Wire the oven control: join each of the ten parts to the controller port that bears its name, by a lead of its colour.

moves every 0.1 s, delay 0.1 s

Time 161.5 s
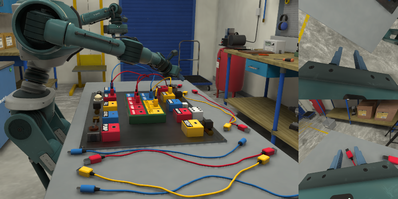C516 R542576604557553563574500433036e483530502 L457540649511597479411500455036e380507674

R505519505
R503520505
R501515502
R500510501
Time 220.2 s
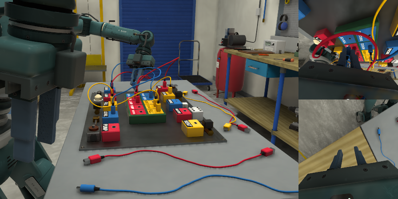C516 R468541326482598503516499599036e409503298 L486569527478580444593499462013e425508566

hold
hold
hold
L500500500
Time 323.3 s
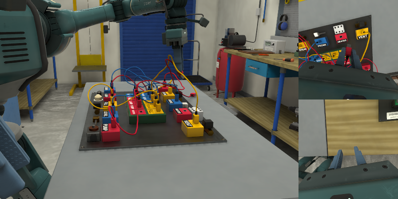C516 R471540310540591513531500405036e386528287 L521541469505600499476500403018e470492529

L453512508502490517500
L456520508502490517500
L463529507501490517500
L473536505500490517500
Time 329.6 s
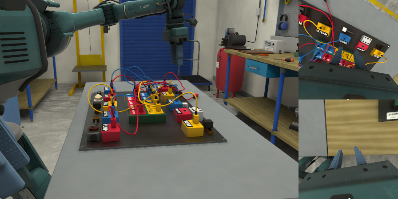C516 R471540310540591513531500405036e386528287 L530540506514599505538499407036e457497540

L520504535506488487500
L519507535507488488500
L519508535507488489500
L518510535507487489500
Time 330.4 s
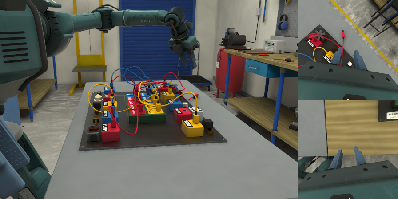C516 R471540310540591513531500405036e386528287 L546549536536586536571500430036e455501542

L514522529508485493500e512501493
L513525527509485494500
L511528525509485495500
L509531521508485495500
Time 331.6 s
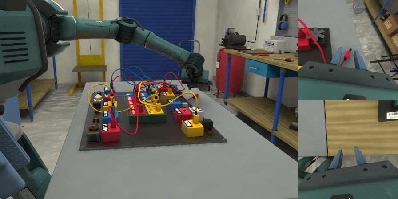C516 R471540310540591513531500405036e386528287 L554576554517564575598500478036e476512525

hold
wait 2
L501510501499500500497
L503520502498500501500
L503522502498500501500
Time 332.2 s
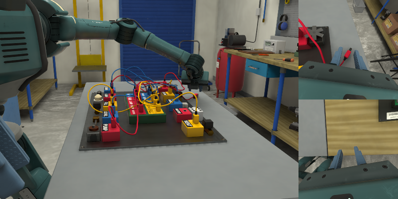C516 R471540310540591513531500405036e386528287 L554580555516565574598500478033e477514524

L502517501497501500500
L500510500
L499506500
hold
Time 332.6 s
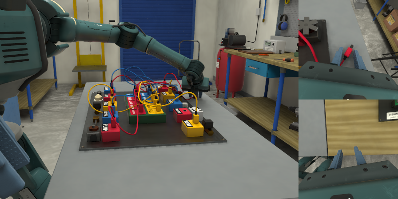C516 R471540310540591513531500405036e386528287 L555585555517567572597500478033e478516523

hold
L500501500500500500467
hold
hold
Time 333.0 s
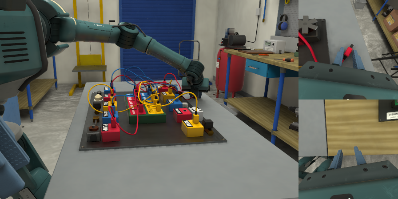C516 R471540310540591513531500405036e386528287 L555585554517567572597499477018e478517523

L499501501
hold
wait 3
L499487500493498502500
L498472498486496504500
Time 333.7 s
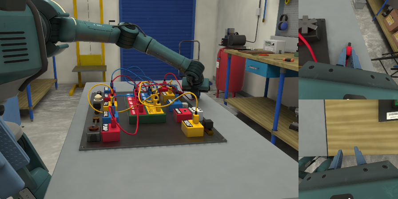C516 R471540310540591513531500405036e386528287 L555585554516568571598500478014e477515523

L498460493483496504500
L497456487483496503500
L495456480483495503500e495476504
L493458474484496503500
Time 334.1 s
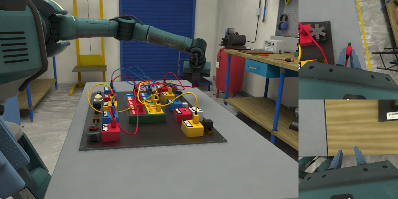C516 R471540310540591513531500405036e386528287 L554567550509585552599500484014e475506527

L492462469484496502500
L490466464483495502500
L489470460483495502500
L489475457483496502500
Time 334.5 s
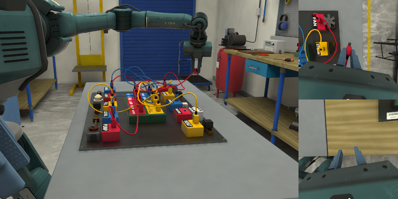C516 R471540310540591513531500405036e386528287 L550551536503596529600499490014e473499528

L488480455483496502500
L487484453483496501500
L487489452483496501500
L487493451483496501500
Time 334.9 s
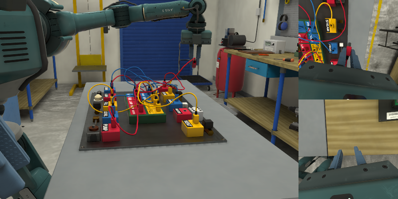C516 R471540310540591513531500405036e386528287 L545543518501600507600499495014e471498529

L487498449483496501500
L487503450482495500500
L487510451482495500500e492508508
L487518453483496500500
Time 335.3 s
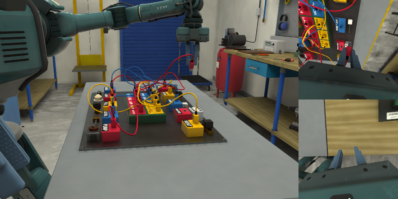C516 R471540310540591513531500405036e386528287 L538541493501598478600500503014e468501533

L489529461483496499500
L492538470482496499500
L495541482482496498500
L498540492483495498500
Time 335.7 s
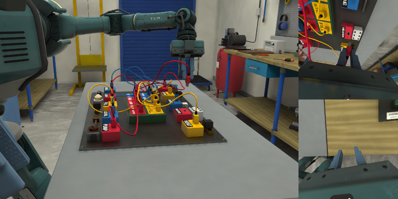C516 R471540310540591513531500405036e386528287 L534554478503589454600500508014e464509537

L499533497483495498500
L500524499484496498500
L501513501490498498500
L501504501497499499500
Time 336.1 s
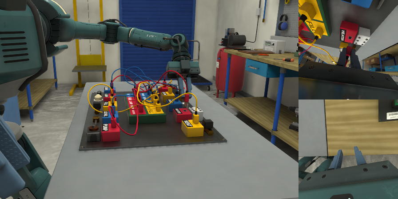C516 R471540310540591513531500405036e386528287 L534567476509575434599500514014e459515539

hold
hold
hold
hold
hold
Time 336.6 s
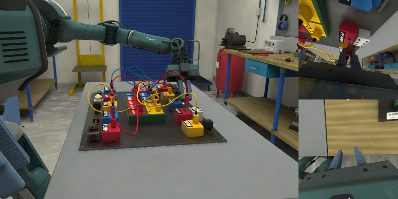C516 R471540310540591513531500405036e386528287 L534567476510574434599500515014e459515540

L498503501
L496506502500501500500
L497508501
L499508500
L500510500
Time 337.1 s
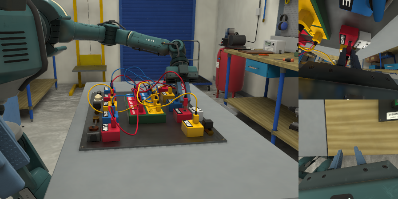C516 R471540310540591513531500405036e386528287 L533570477510574434599500514014e458516540

L500513500
L499510500500500500500
hold
L499503500
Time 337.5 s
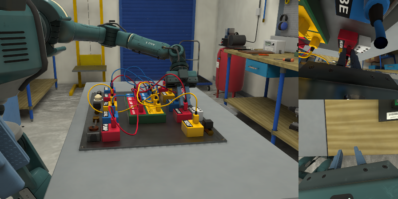C516 R471540310540591513531500405036e386528287 L533573477510574433599499514014e459517539

hold
hold
hold
L499510500
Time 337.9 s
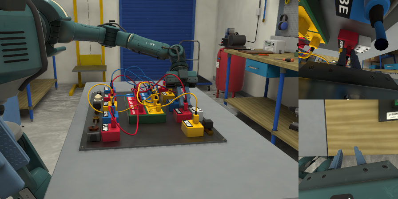C516 R471540310540591513531500405036e386528287 L533573477510574433599499514014e459517539

L499516500
L499515500
hold
hold
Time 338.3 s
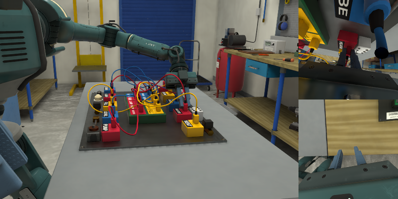C516 R470540310540591513531500405036e386528287 L533574477511573433599499514014e459518539

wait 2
L499507500
L499500500
L499499500
hold
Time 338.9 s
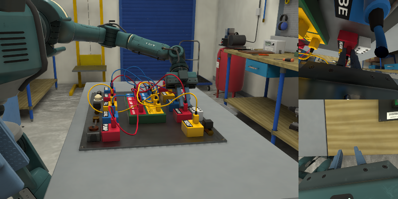C516 R471540310540591513531500405036e386528287 L533574477510574433599499514014e459518539

hold
hold
L499498500500500500510
L499498500500500500507
hold
